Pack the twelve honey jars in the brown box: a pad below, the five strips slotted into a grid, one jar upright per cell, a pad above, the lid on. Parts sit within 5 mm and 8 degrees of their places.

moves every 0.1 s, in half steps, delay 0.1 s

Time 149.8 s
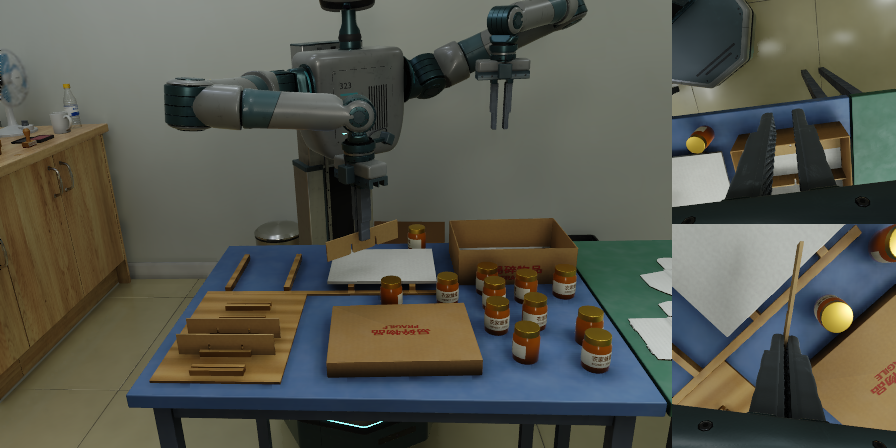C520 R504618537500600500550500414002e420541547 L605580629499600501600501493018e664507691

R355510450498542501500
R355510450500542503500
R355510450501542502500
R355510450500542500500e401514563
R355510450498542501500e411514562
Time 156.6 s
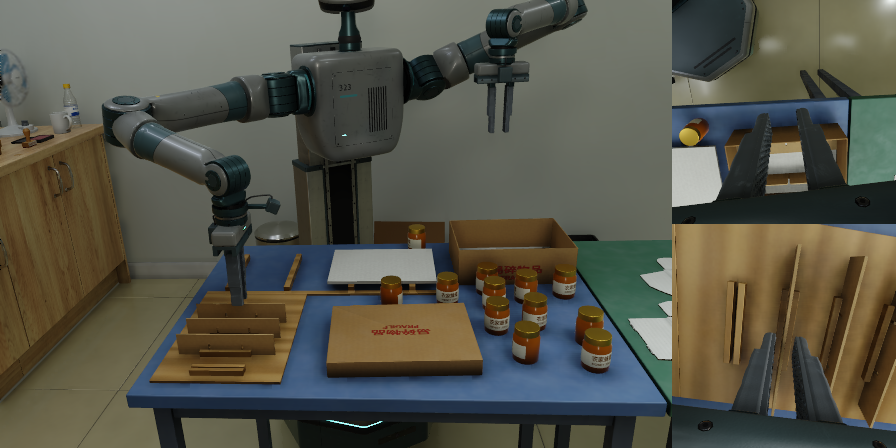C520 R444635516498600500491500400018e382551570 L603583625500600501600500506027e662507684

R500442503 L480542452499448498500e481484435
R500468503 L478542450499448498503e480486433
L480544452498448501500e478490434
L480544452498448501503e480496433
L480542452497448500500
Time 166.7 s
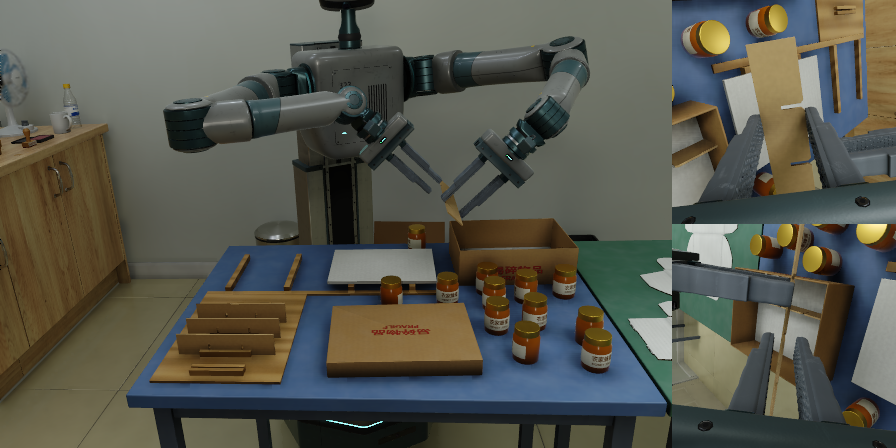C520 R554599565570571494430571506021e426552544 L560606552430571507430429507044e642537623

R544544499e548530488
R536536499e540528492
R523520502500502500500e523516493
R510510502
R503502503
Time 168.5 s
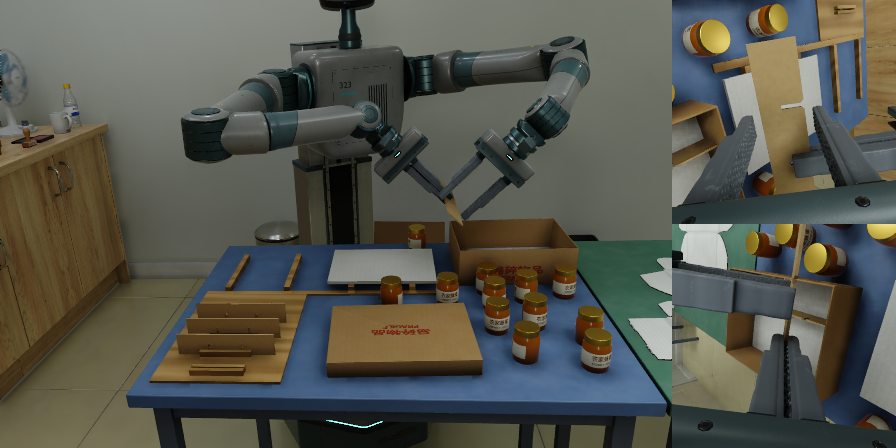C520 R561606564570571494430571506002e433556542 L561606552430571507430429507059e642537623

L558452522500496500500
L574452550500490500500
L579464580499486498500e570468595
L577480603499482498500e580470618
L573492616500480500500
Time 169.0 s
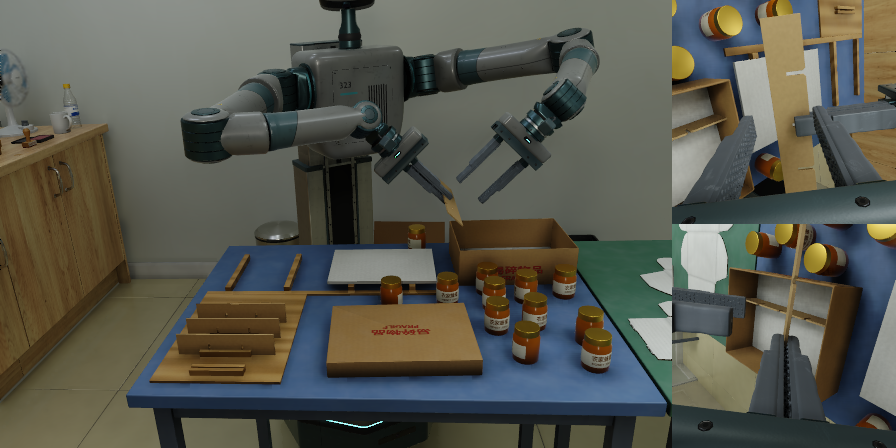C520 R561606564570571494430571506002e433556542 L574598562430571502429430503059e653531638

R494492502 L570496622502478499500
R481480503 L568498623502478499500
R478472505495496504500 L568498623502478499500
R483470511489486512500 L567498622500478500500
R503482516480476520500 L568498623501478502500e543510658
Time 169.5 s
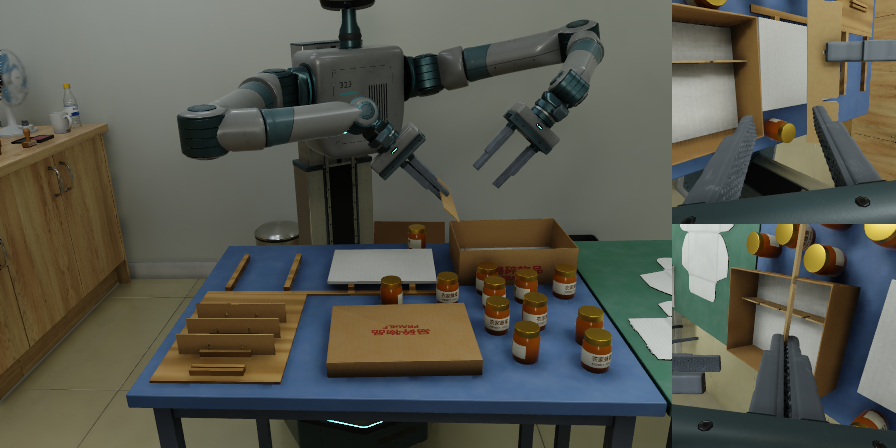C520 R558603565569572494428570504002e431553543 L588598585431572491429430491059e667529668

R524496519477470525500 L570498622501480502500
R540512519474466528500 L570498622501480502500
R547518518475466529500 L568498620501480502500
R548520517477464528500e611452492 L567498622501478502500
R548518517477462528500 L567498622501478502500
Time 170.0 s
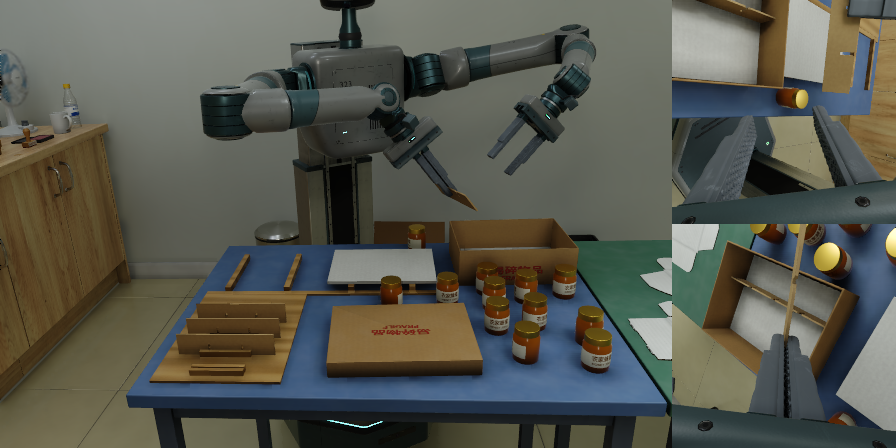C520 R565604568556583495419554476002e449544540 L602598609432571480432429481059e672535703

R548518519478462527500 L566498620501480502500
R548518519480460525500 L565498616501480502500
R547520518481460527500 L556498602501482502500
R547520515482460526500 L542498580501486502500
R548518517485458526500 L527498553
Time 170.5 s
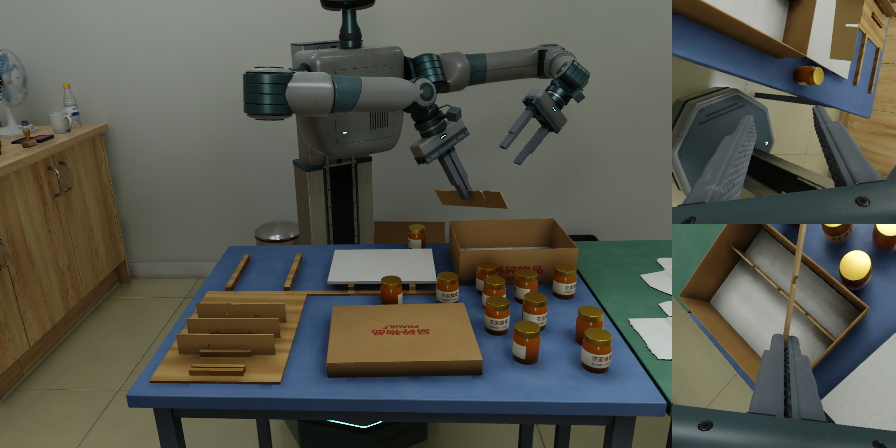C520 R575608572541591497422533448002e470536541 L614598631435570471436428472059e666550735

R547518515485458526500 L513498528
R547518518488458526500
R547518518488458526500 L500498503500500500500
R548518519490456525500
R548516519492456525500
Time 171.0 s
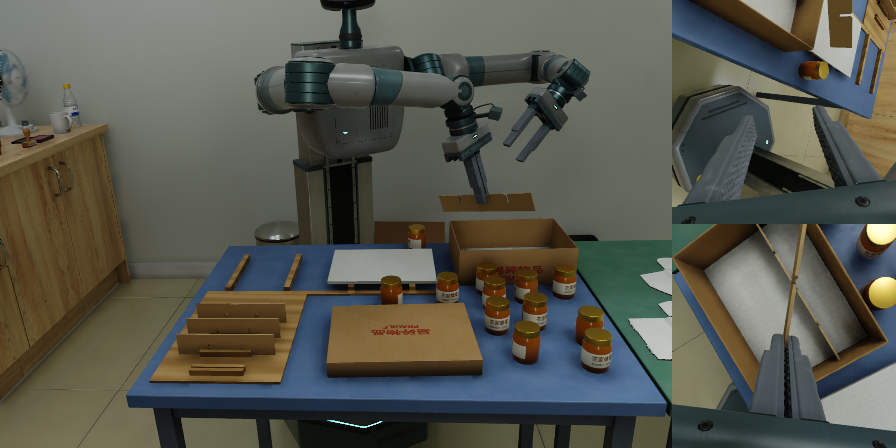C520 R585612575524597498436515425002e490534546 L616598634435570470437428470059e664553739

R547518518492456525500
R546518516495456525500
R546522516495456525500
R546526516497456524500
R540532516498462520500
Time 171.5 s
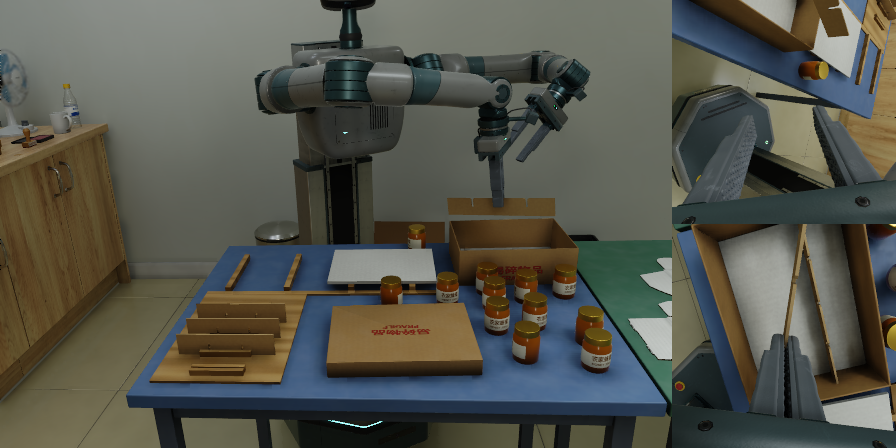C520 R595617578507600500460503408002e509536554 L616598634435570470437428470059e664552739

R529536512499472514500
R516532510499482508500
R505520503
hold
hold
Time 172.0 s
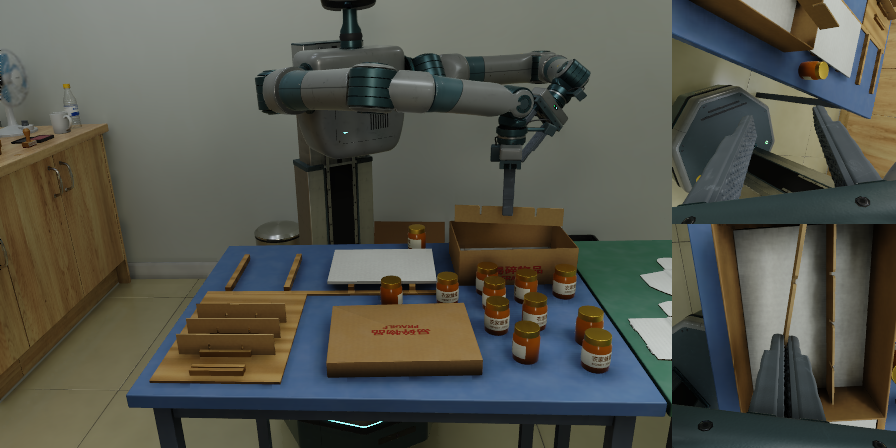C520 R599622580500600500473500404002e517540559 L616598634435570470437428470059e664552739

hold
hold
hold
hold
R496498501 L494498500
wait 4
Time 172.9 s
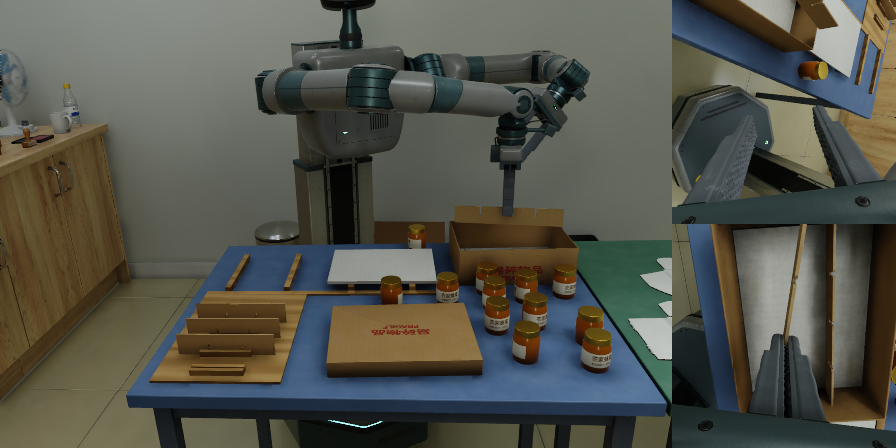C520 R599622580500600500473500404002e517540558 L616598634435570470437428470059e665552739

R496514501
R496532501500498500500
R496556501500486500500
R497568500500472500500
R497572500500466500500
R498566501500468500500
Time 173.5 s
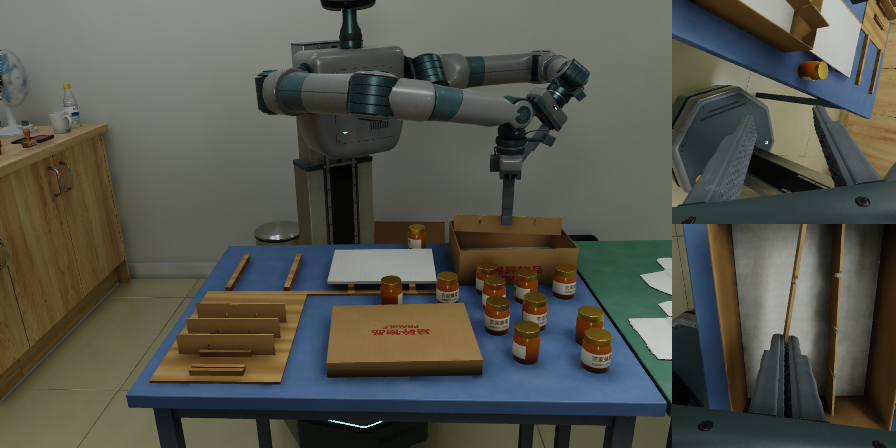C520 R599631579500600500481500402002e518547558 L616598634435570470437428470059e665552739

R497558503500478500500 L497496503
R498548501
R498540501
R497534500499498498500e507520505
R496524501e507508505
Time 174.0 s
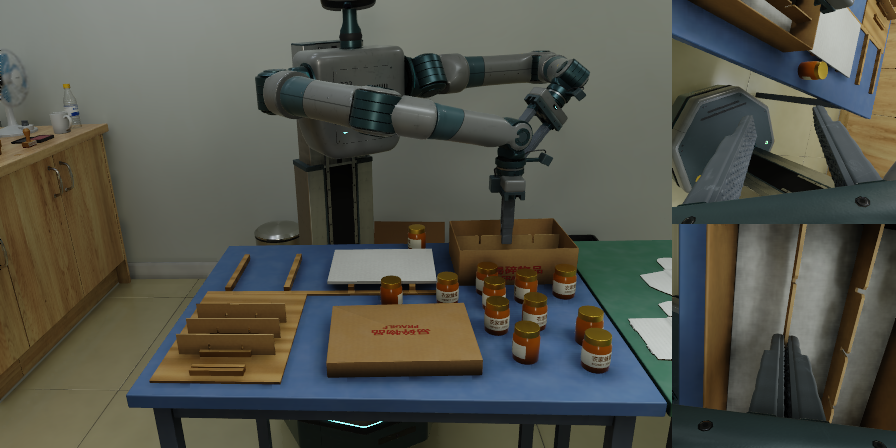C520 R599642580499600500493500400002e519553559 L616598634435570470437428470059e664552739

Re505506503
hold
hold
L497498500
hold
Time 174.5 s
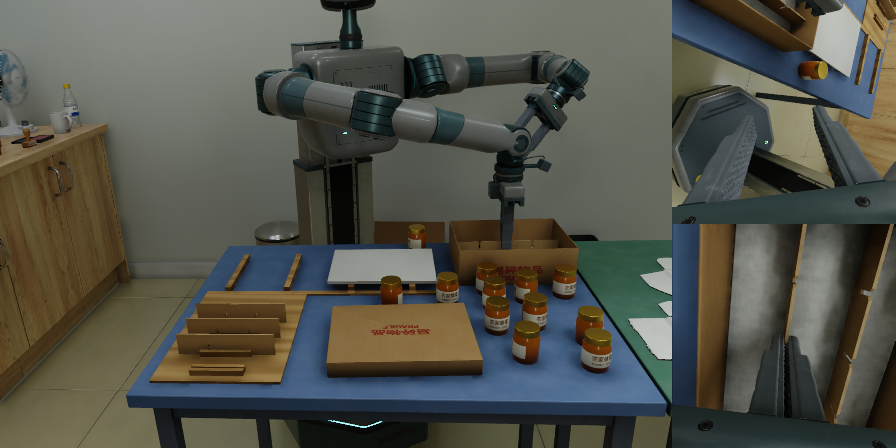C520 R599644580500600500494500400002e519553559 L616598634435570470437428470059e665553739

R498500501500500500512
hold
hold
hold
R497488500
R497472500
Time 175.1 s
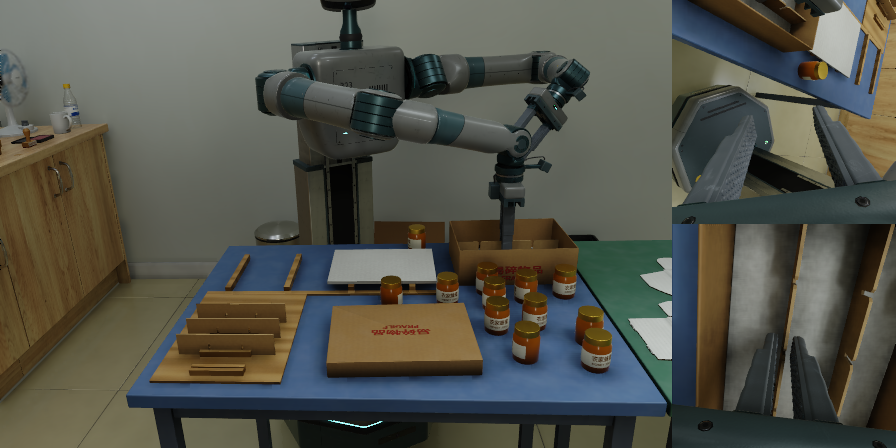C520 R599645580500600500494500400014e519554559 L616598634435570470437428470059e665553739

R497440500
R498406501
R487380498
R471368491
R439384478
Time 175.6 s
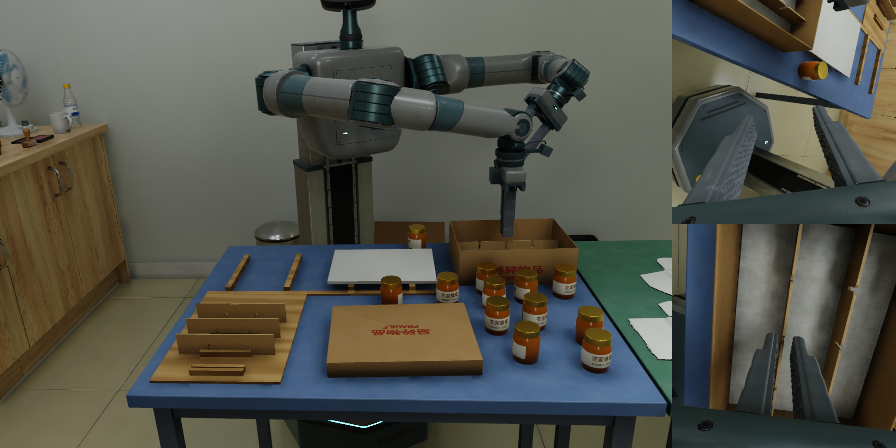C520 R598630579500600499494499400014e517543558 L616598634435570470437428470059e665553739

R406418464
R379454454
R364480448
R358492445501502502500e369484448
R355498445
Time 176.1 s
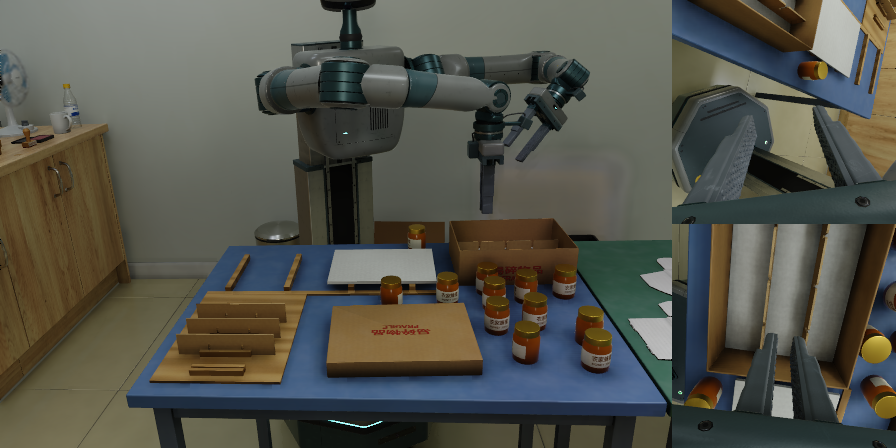C520 R579617571500600499494499400014e495535547 L616598634435570470437428470059e665553739

R355500445
R355502445
R357502443501500502503
R357502443
R355502445e353502491
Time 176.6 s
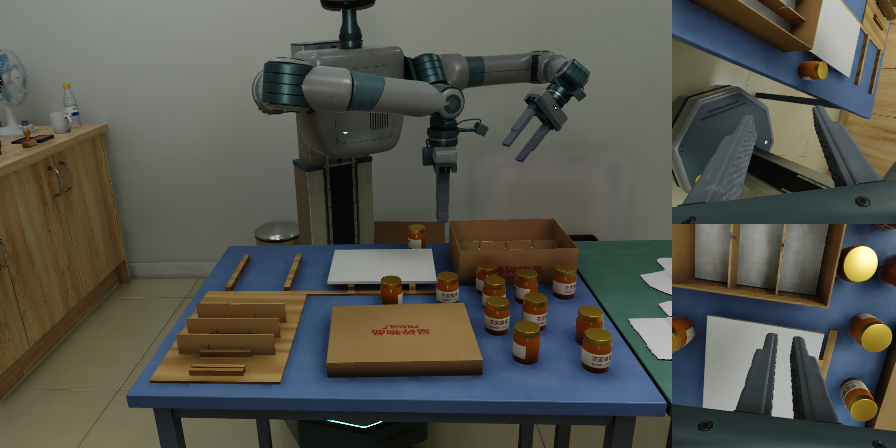C520 R551617560500600500493500400017e466535541 L616598634435570470437428470059e664552739

R355500445e352502500
R355500445500502500500e355502508
R357500446e354504517
R357502446e355508524
R355502445e361510532
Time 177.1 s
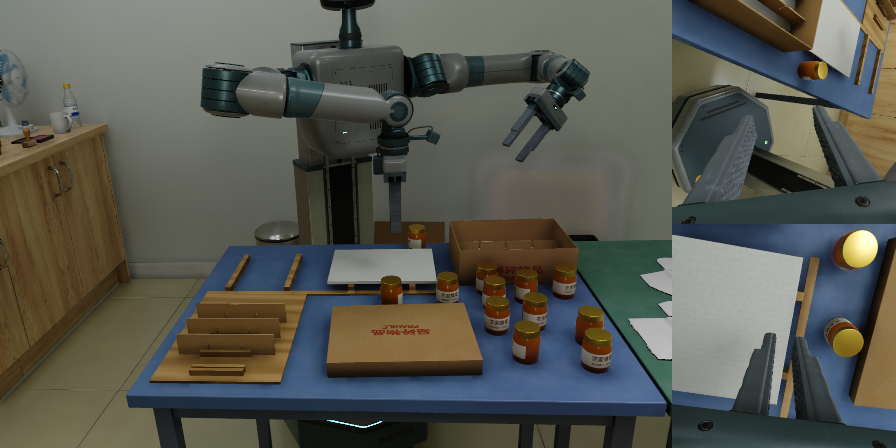C520 R523618548501600500492500400017e436535543 L616598634435570470437428470059e664553739

R357502443e364514537
R357500443e369516544
R358500445e374512550
R357502446
R355502445
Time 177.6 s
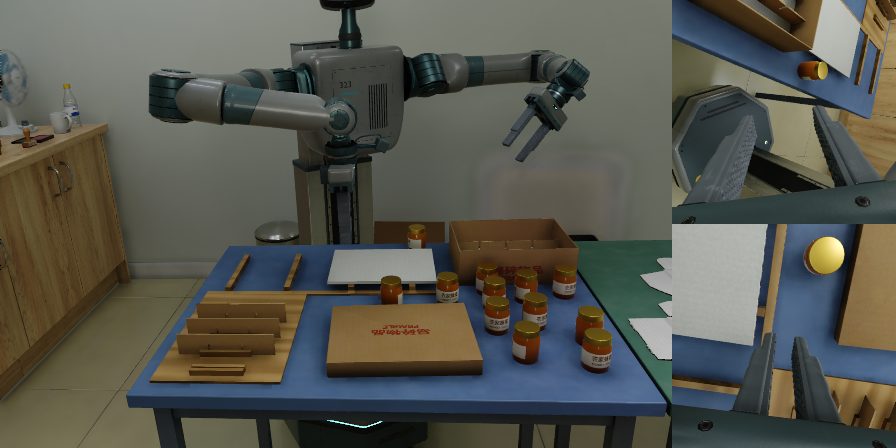C520 R495618537501600500492500400017e409538551 L616598634435570470437428470059e664552739

R355502445
R357502443
R358502445
R358506445500502503503e422516559
R358512445e430516557
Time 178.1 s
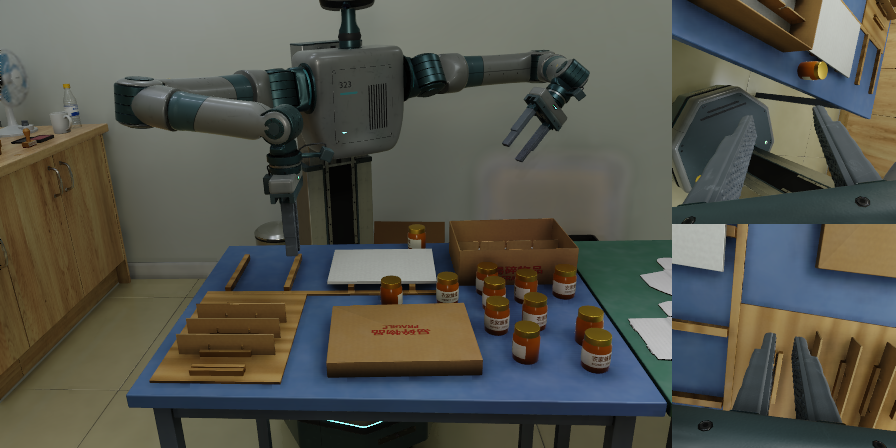C520 R467619526501600500492500400018e389542564 L616598634435570470437428470059e665552739

R371532450e444518548
R390562457e462522535
R422580470
R453578482
R479556494
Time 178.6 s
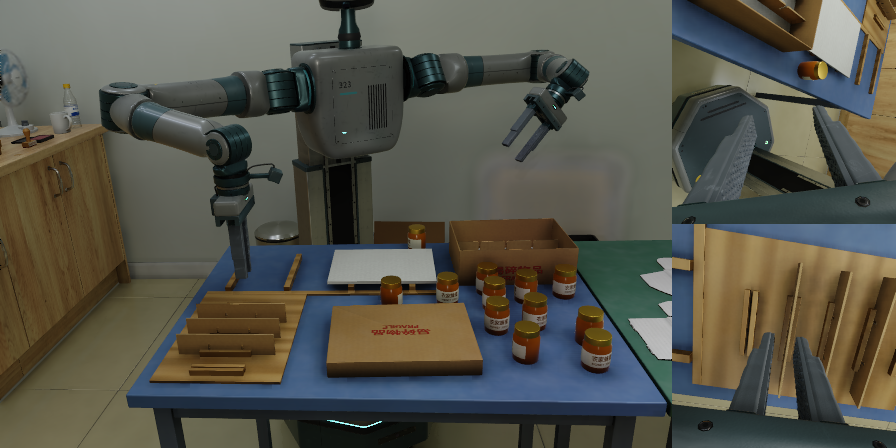C520 R445629516500600501491501400020e382546571 L616598634435570470437428470059e665553739

hold
R498512501499500498500
hold
hold
hold
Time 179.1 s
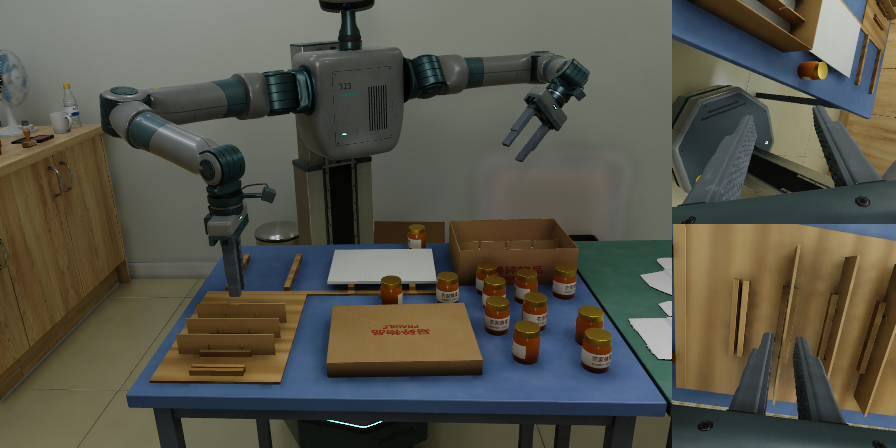C520 R443634516500600500491500400020e381547571 L616598634435570470437428470059e665553739

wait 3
R501498502
hold
hold
R500508503
R500522503
R500540503
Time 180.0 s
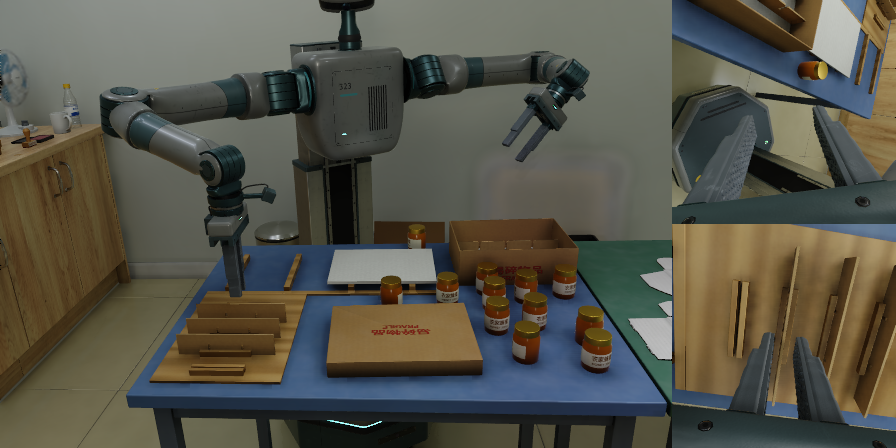C520 R444636516500600500491500400020e382548570 L616598634435570470437428470059e665553739

R501554502
R498554501
R498546501
R497528503
hold
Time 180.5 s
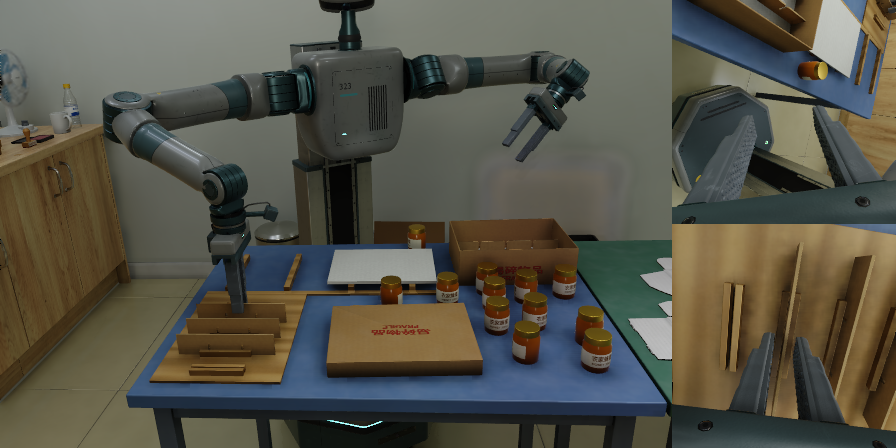C520 R444645516500600501491501400020e383550569 L616598634435570470437428470059e665553739

hold
R500500503500500500480
hold
hold
hold
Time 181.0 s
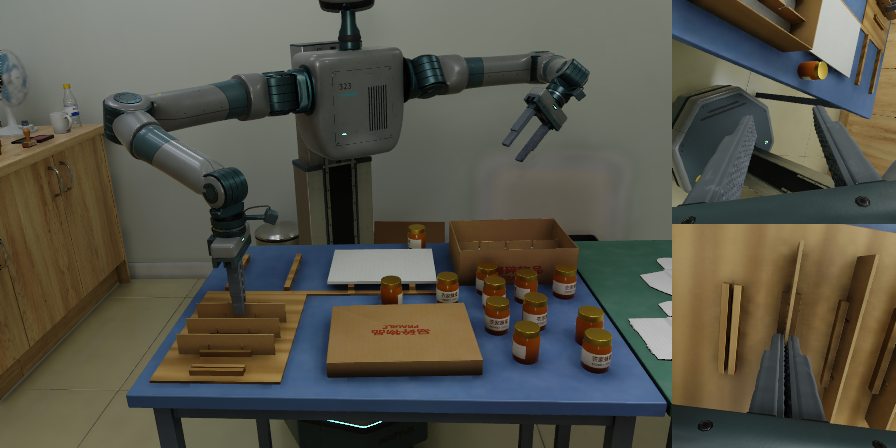C520 R444646516500600500491500400002e383551569 L616598634435570470437428470059e665553739

hold
R500498503500500500500
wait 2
R500482503
R500462503
R500424503
R500392503
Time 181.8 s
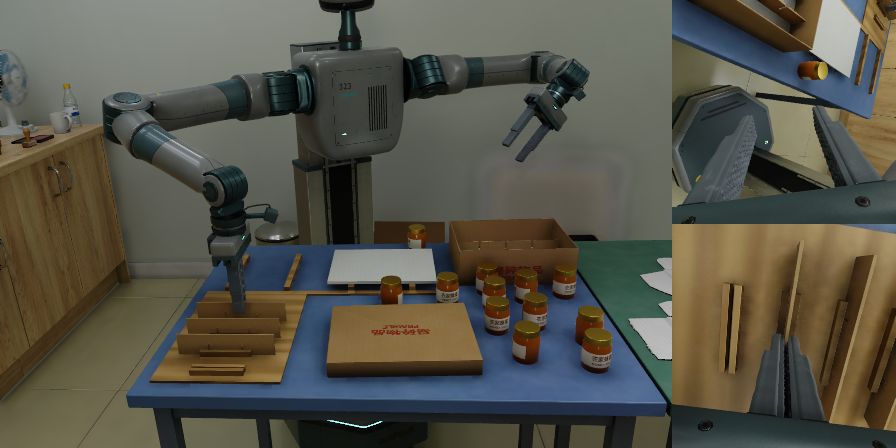C520 R444643516500600500491500400002e382550570 L616598634435570470437428470059e665553739

R504366502e494464508
R511360504501496502500e498460504
R539372514501488502500e513456491
R570394527501476502500
R602428539500466500500
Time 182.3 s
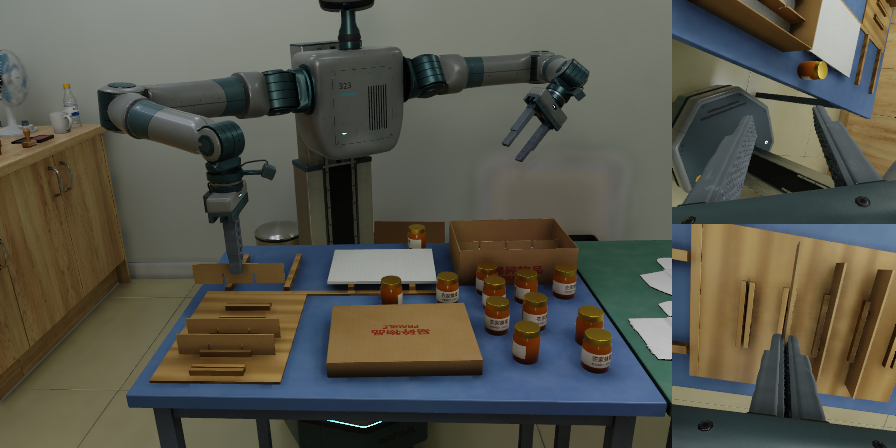C520 R447618517500600500494500400002e382542570 L616598634435570470437428470059e665554739

R623458545500458500500
R632484550500454500500
R638498553502454499500
R639504552502454499500e590478436
R639506552502454499500
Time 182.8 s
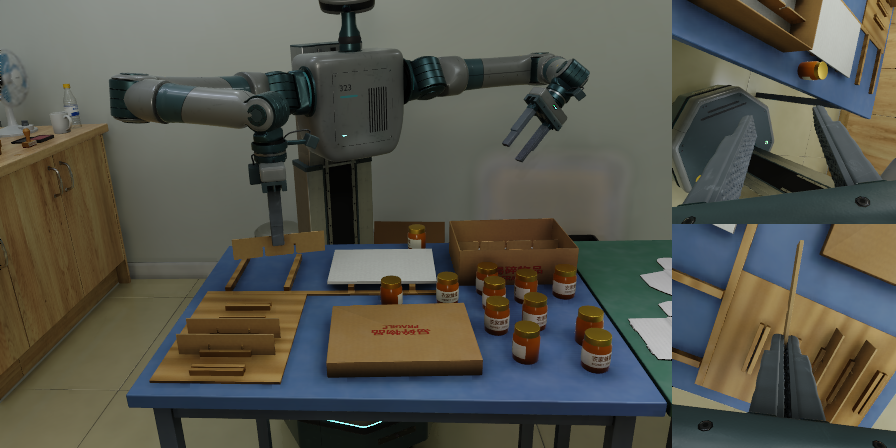C520 R471612526499600500523500403002e396538559 L616598634435570470437428470059e665554739

R639506552502452499500
R639506552500452497500
R640504554500452497500e619488446
R639504552499454498500e626486450
R639504552500454500500e634488454
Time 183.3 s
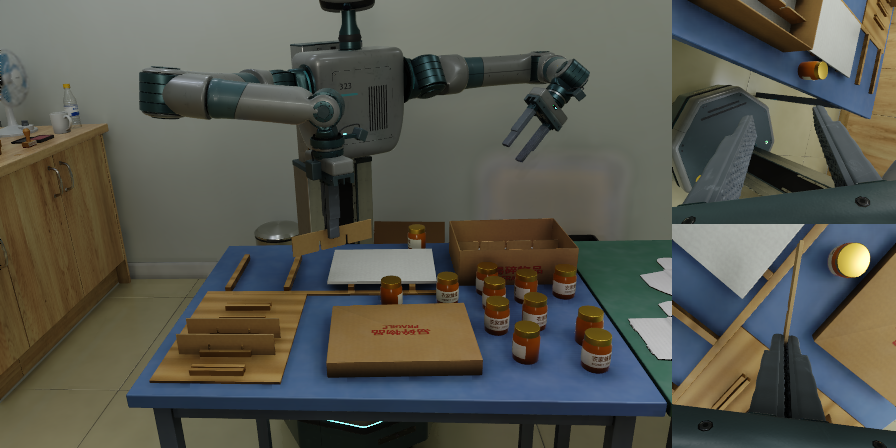C520 R499613536500600500553501415002e419534548 L616598634435570470437428470059e665553739

R639504552500454500500e639492460
R639504552502454499500e640496467
R639504552500452497500e640496476
R636506552500452497500
R636504552500452497500
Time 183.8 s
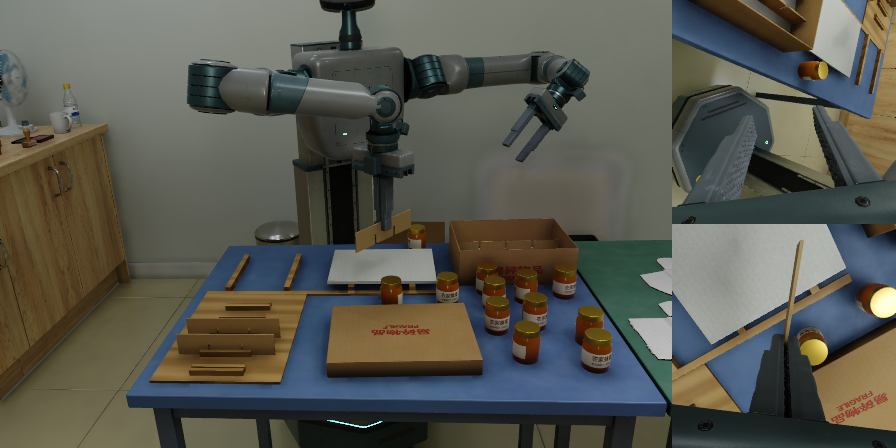C520 R527614546499600500577501436002e447533542 L616598634435570470437428470059e665553739

R638504551499454498500
R638504551499454498500
R638504551499454498500
R636504552502454499500e642514518
R636504552500452497500e644512527
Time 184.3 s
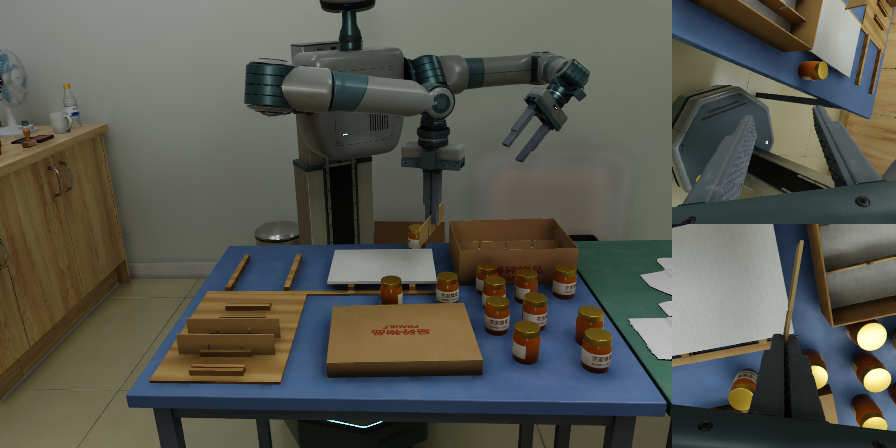C520 R555615556499600500593501464002e475535542 L616598634435570470437428470059e665553739

R638504551500452497500e643510535
R638506551499452498500e641518542
R636506552499454498500e637520549
R634512552499456498500
R625516548500458497500
